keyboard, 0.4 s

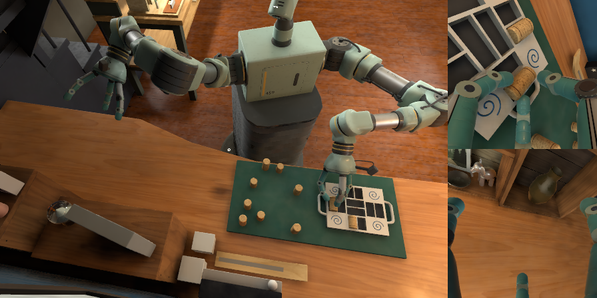R -411 582 493, -41 49 -77, -88 2 48, 142, tips 0 -82 147, 71 41 147, -71 41 147. L 312 801 266, -10 66 -75, -10 -75 -65, 32, tips 0 29 147, 20 -10 148, -19 -9 147. Base. Camera 849, -5 87 50, 100 5 0

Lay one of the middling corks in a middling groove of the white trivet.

L> a1 r20 i1 q2 j5 z2 thumb 0 -3 0 index 1 0 0 middle -3 -2 0
